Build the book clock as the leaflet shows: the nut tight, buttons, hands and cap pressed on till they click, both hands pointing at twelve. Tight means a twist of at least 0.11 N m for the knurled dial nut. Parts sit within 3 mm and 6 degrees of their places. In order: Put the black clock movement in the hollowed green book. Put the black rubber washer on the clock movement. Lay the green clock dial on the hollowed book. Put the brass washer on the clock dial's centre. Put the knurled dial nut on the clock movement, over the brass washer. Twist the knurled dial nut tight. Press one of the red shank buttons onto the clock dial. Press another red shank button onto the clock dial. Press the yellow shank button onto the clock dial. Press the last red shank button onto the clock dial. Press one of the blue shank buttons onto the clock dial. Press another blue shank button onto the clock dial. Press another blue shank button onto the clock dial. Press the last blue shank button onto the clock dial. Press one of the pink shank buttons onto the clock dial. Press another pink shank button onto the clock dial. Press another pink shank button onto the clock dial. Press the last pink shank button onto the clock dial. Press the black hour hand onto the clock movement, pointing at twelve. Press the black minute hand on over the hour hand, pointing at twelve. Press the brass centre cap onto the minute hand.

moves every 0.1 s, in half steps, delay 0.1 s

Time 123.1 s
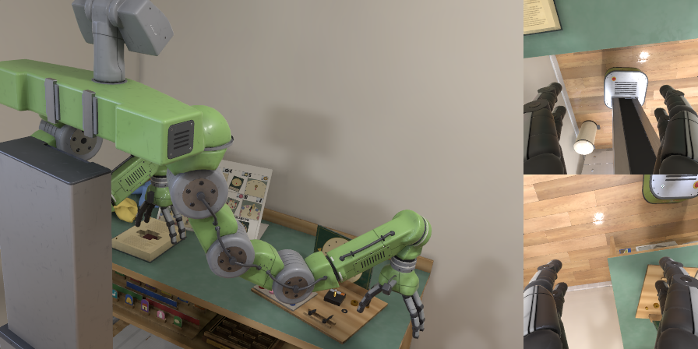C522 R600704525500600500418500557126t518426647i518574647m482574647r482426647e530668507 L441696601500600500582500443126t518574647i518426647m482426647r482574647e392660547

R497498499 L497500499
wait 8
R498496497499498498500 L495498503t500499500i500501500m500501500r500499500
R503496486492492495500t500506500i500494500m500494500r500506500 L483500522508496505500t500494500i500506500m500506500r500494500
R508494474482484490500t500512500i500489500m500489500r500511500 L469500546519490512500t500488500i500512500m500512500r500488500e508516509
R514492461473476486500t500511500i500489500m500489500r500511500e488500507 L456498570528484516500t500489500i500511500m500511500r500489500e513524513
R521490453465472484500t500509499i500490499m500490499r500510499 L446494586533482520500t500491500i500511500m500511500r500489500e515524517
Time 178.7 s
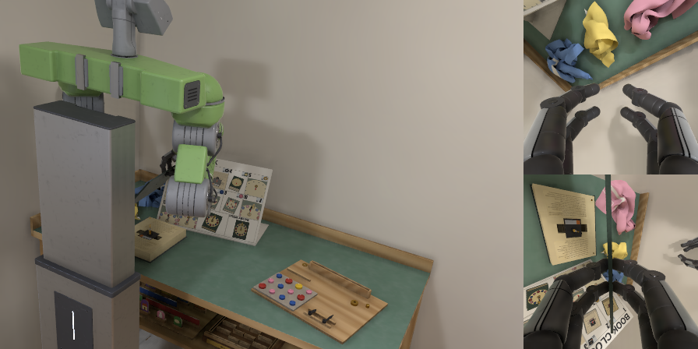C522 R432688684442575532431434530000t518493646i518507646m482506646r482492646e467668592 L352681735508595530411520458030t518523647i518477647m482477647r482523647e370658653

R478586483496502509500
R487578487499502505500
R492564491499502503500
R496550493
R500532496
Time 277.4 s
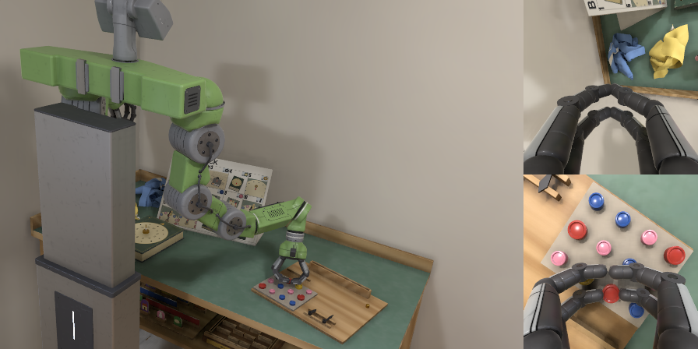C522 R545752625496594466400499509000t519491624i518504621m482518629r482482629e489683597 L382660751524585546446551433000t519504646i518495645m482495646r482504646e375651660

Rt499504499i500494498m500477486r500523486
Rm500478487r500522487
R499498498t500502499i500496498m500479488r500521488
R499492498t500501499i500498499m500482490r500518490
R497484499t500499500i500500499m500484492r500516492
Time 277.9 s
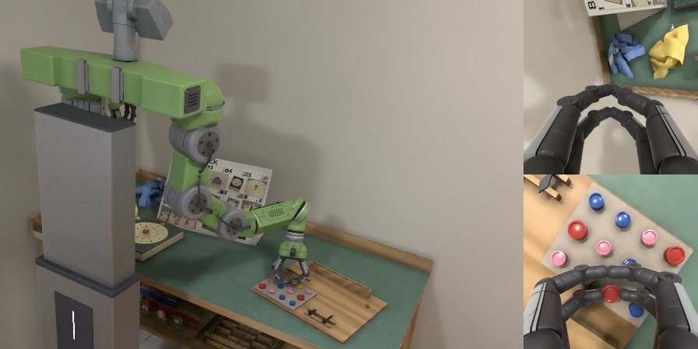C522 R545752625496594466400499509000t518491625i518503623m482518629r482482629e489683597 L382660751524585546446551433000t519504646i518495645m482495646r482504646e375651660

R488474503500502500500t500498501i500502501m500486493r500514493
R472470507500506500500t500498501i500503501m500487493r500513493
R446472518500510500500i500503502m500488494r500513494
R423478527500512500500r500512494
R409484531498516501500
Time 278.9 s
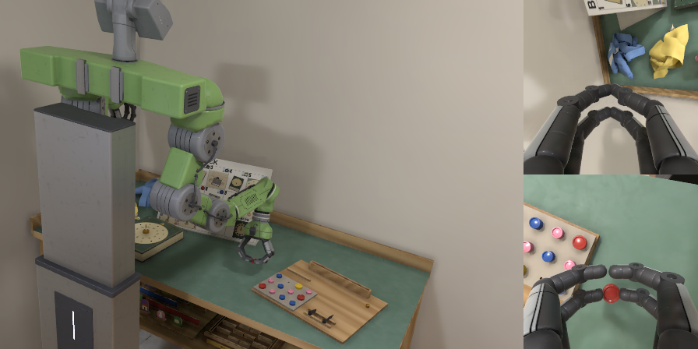C522 R509742639491594468405501530000t518489626i518505624m482518629r482482629e475675593 L382660751524585546446551433000t519504646i518495645m482495646r482504646e375651660

R399492537499518503500m500486493r500514493
R399492537502518503500
R400494536502518503500t500499501i500501501
R400496536499520503500
R400496536499520503500i500501500
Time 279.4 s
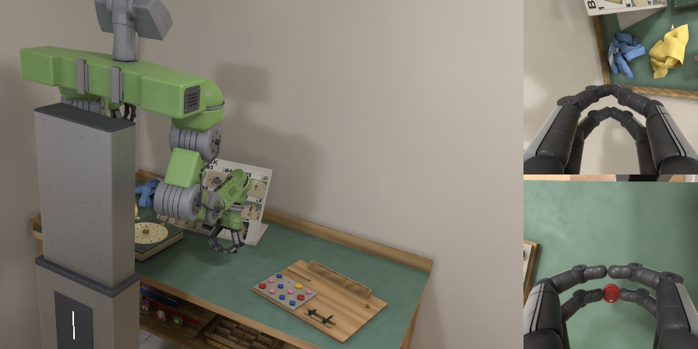C522 R485740648486594469410501543000t518489626i518505624m482518629r482482629e472671594 L381660751524585546446551433000t519504646i518495645m482495646r482504646e375651660

R399494537501518502500m500487493r500513493
R399496537501518502500
R399496537502518503500
R400496539502518503500
R401498538501518502500m500486493r500514493
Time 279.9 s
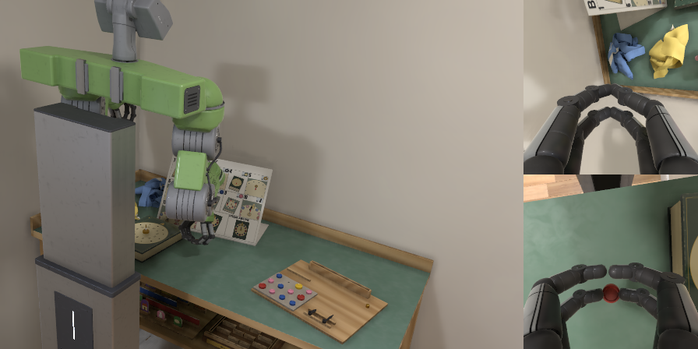C522 R455739659480594472419500559002t518488626i518506624m482518629r482482629e467668600 L381660751524585546446551433000t519504646i518495645m482495646r482504646e375651660

R401500538501518502500
R400500536501518502500
R408502534501518502500
R418506530501516502500
R437510523502512503500
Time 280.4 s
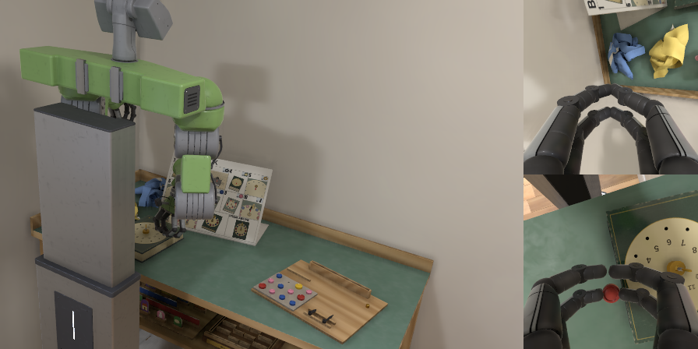C522 R431740669477594475429501570002t518488626i518506624m482518629r482482629e460667610 L381660751524585546446551433000t519504646i518495645m482495646r482504646e375651660

R456510517502508503500
R477508509
R492502502503502501500
hold
hold
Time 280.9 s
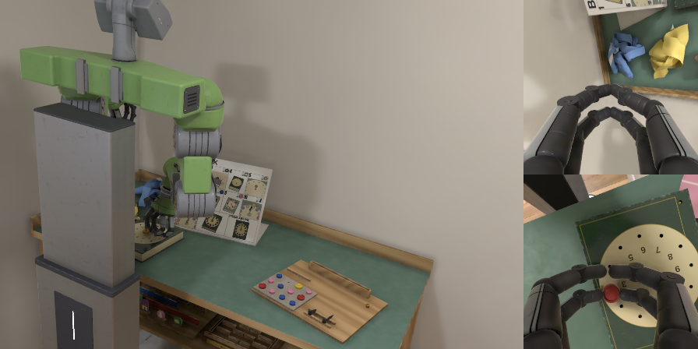C522 R425742672475594477431500573002t518488626i518506624m482518629r482482629e458667612 L381660751524585546446551433000t519504646i518495645m482495646r482504646e375651660

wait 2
R501498497
R502498496
hold
Re499512503
hold
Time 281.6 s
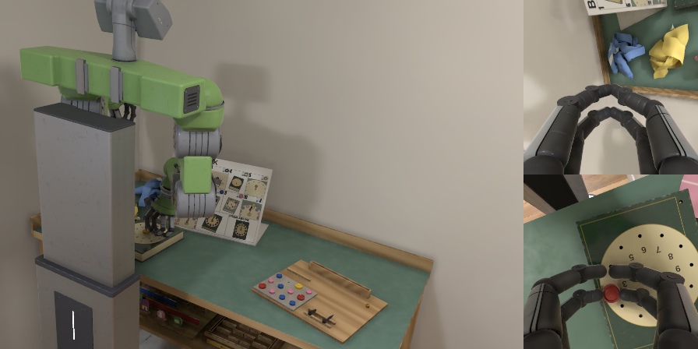C522 R425742671475594477431499573002t518488626i518506624m482518629r482482629e459668612 L381660751524585546446551433000t519504646i518495645m482495646r482504646e375651660

hold
R499506498
R498512497
R500516496
R501516497500500500500
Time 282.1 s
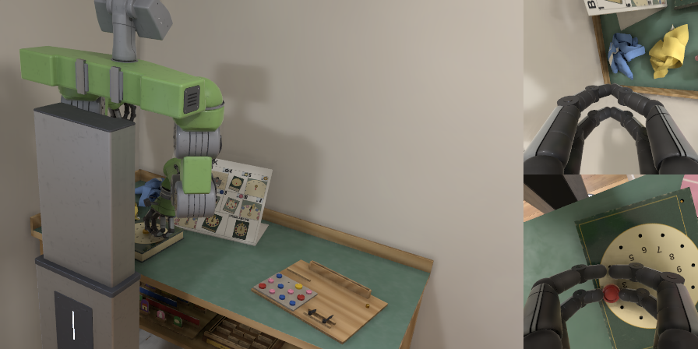C522 R424744671475594477431499573002t518488626i518506624m482518629r482482629e458669612 L381660751524585546446551433000t519504646i518495645m482495646r482504646e375651660

R501516497
R501516497
R501512497t500501499
Ri500499500
Rm500486493r500515493
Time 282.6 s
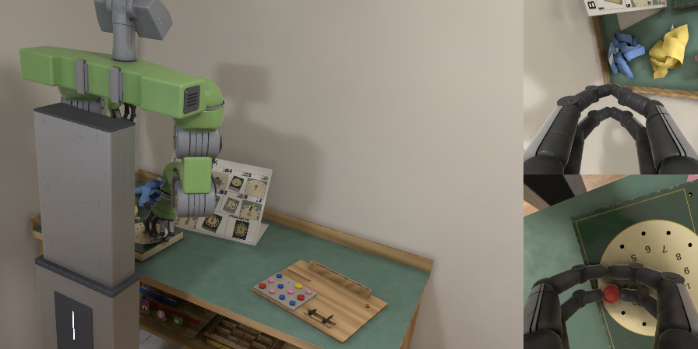C522 R424746671475594477432499573001t518489626i518506624m482517628r482482628e458669613 L381660751524585547446552433000t519504646i518495645m482495646r482504646e375651660

Ri500498499m500485493r500516493
hold
Rr500516493
R502506496i500501500m500486493
R502504496t500496502i500505502m500491496r500510496
R502502496t500489504i500515506m500502500r500499500
R502500496t500485505i500521507m500509502r500492502
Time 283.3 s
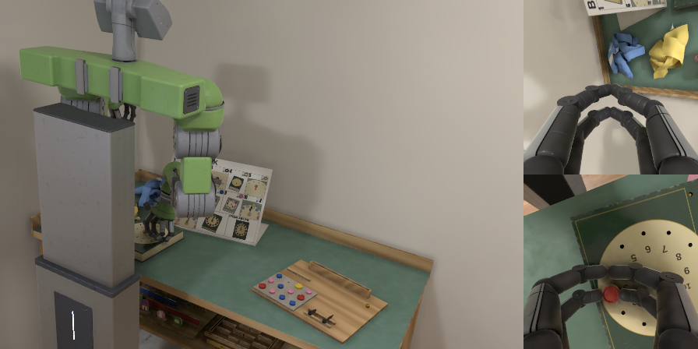C522 R424746671475594477432499573001t518488626i518506624m482517628r482482628e458670613 L381660751524585546446551433000t519504646i518495645m482495646r482504646e375651660

R501498497t500488504i500518505m500511503r500490503
R501496497t500494502m500510503r500490503
R502492496t500498500m500508502r500491502
R512476497500502500500m500506502e505500497
R524462502498504501500m500502500r500498500
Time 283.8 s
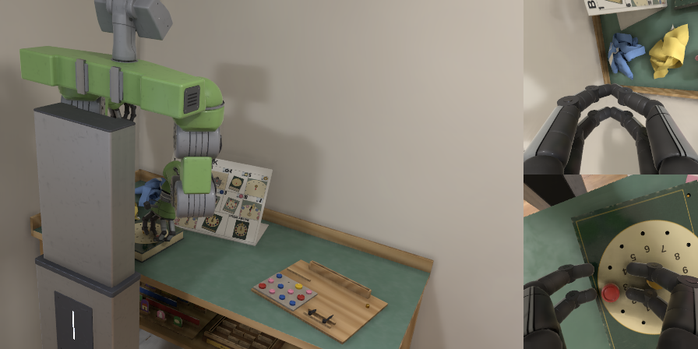C522 R425745671475594477432500573038t518473631i518527631m482529631r482471631e459669612 L381660751524585546446551433000t519504646i518495645m482495646r482504646e375651660

R555468507498508501500m500498500r500502500
R587480513498512501500m500497499r500503500
R604492510497516502500
R609496507498516504500
R611498499499518503500m500499500
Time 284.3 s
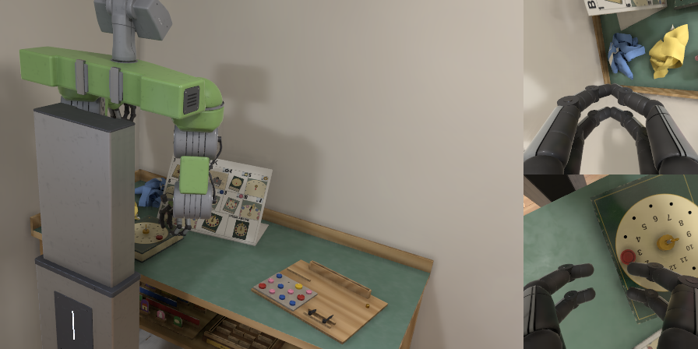C522 R444739674471593478440500580039t518473631i518528631m482528631r482472631e466667612 L381660751524585546446551433000t519504646i518495645m482495646r482504646e375651660

R610498493498518501500
R609500484498518501500
R608502475498520501500
R605504465498520501500
R603504458498520501500
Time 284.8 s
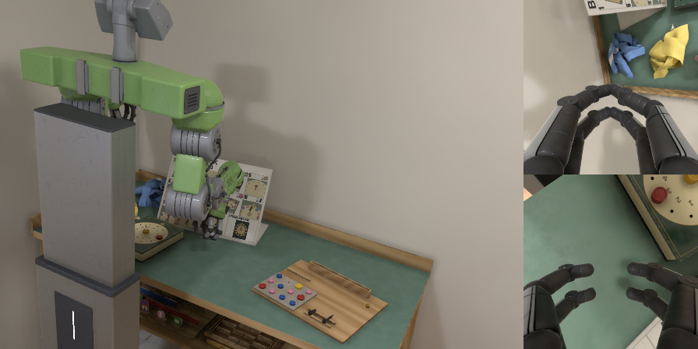C522 R473739671464592483455499589039t518473631i518528631m482528631r482472631e476667608 L381660751524585546446551433000t519504646i518495645m482495646r482504646e375651660

R597506447498520501500
R592506439498520501500
R585508428498520501500
R579510421497520502500
R571510416497520502500
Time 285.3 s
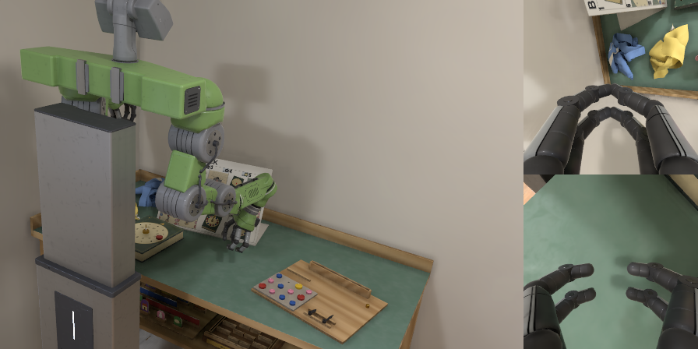C522 R498741656459591489472499596039t518473631i518528631m482527631r482472631e481668599 L382660751524585546446551433000t519504646i518495645m482495646r482504646e375651660

R565510410498518501500
R559510404498518501500
R551514402498516501500
R543514407498514501500
R534516417498512501500
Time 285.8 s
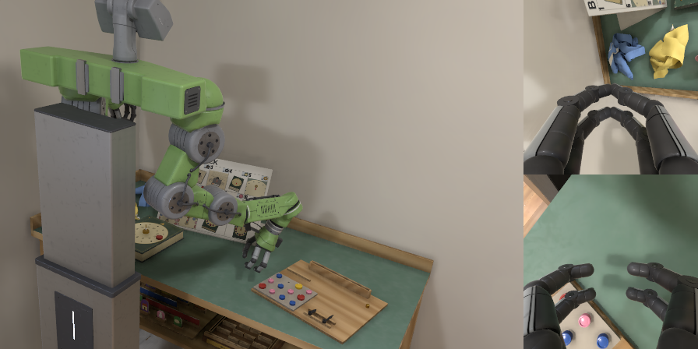C522 R513744632456590496489499599039t518473631i518528631m482527631r482472631e481669589 L382660751524585546446551433000t519504646i518495645m482495646r482504646e375651660

R524516435498510501500
R516516453498506501500
R508510474
hold
hold
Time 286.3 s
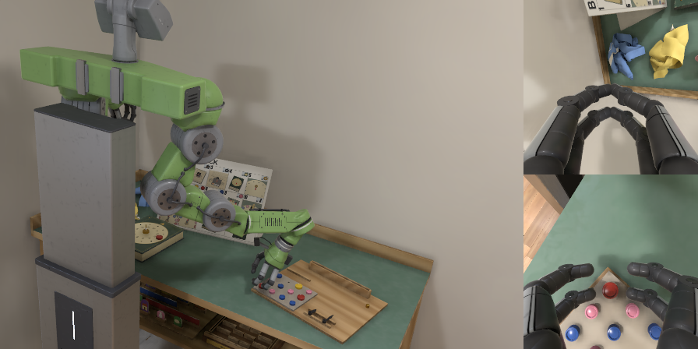C522 R518747620454589498495500600039t518473631i518528631m482527631r482472631e481670586 L382660751524585546446551433000t519504646i518495645m482495646r482504646e375651660

hold
hold
R501512497t500502500i500497500m500497500r500503500
R501522497500502500500t500508500i500492500m500492500r500509500
R501520497t500511500i500488500m500488500r500512500
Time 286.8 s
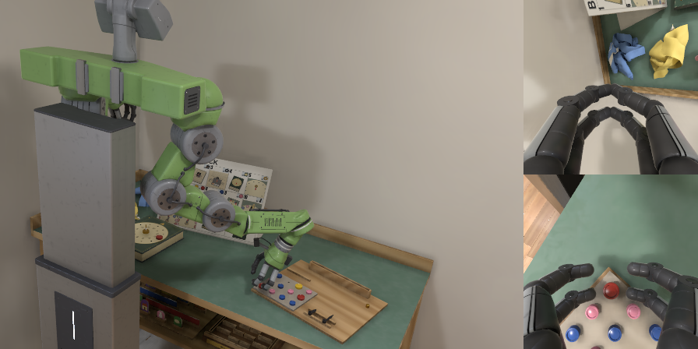C522 R518749619454589498495500600036t518474631i518526631m482526631r482474631e482672587 L382660751524585546446551433000t519504646i518495645m482495646r482504646e375651660

R499512498t500510500i500489500m500489500r500511500
Rt500507500i500495500m500495500r500505500
Rt500494499i500498498m500497498r500503498
Rt500498496i500491494m500488493r500512493
Rt500506493i500482488m500479487r500521487
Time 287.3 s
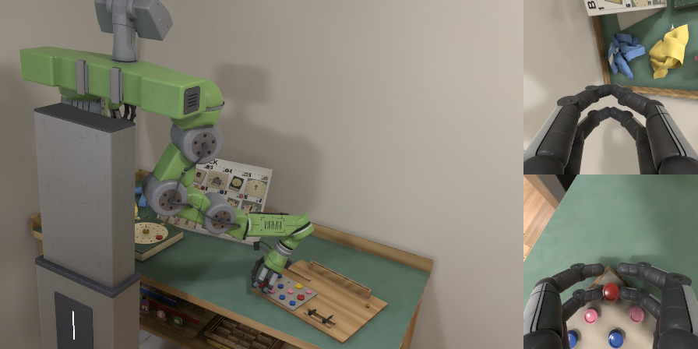C522 R518751620455589498496500600017t518482630i518515630m482518631r482482631e482672587 L381660751524585546446551433000t519504646i518495645m482495646r482504646e375651660

Rt500514491i500478485m500473482r500527482
Rt500510495i500485491
Rt500505499i500493498m500474484r500526484
R499498498t501504499i500494498m500475484r500525484
R499492498t501503499i500495498m500476486r500524486
R500484500t500502499i500497498m500479488r500521488
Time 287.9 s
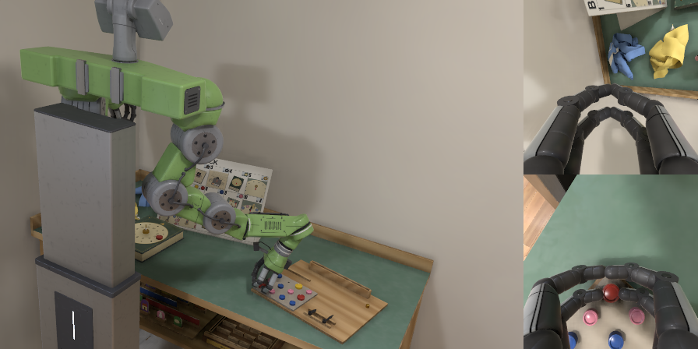C522 R518751619454589498496500600000t519488626i518501623m482518630r482482630e481672586 L382660751524585546446551433000t519504646i518495645m482495646r482504646e375651660

R495472512499500498500t500500499i500500499m500481490r500519490
R489464528t500499500i500501500m500483491r500517491
R478466553498498497500t500498500i500503501m500485492r500515492
R465468574499498494500t500498501i500503502m500486493r500514493
R452472587499498494500t500498501i500503502
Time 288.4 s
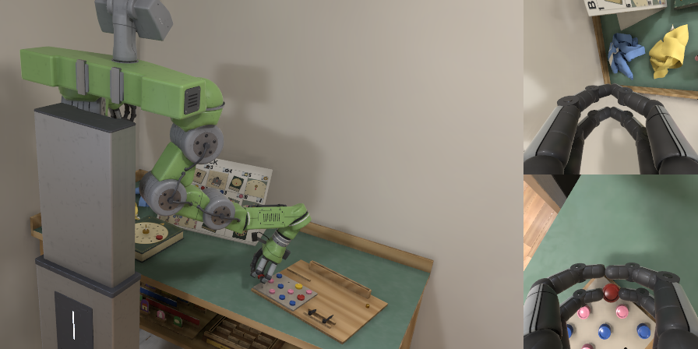C522 R515744628457590496495502600000t519487626i518503624m482518630r482482630e480668588 L382660751524585547446551433000t519504646i518495645m482495646r482504646e375651660

R444474589500500496500i500501501
R437476586501500495500t499500500m500485493r500515493
R431476583t500501499i500499499m500485492
R422480576503500498500r500515492
R417480572503500498500i500498499m500484492r500516492
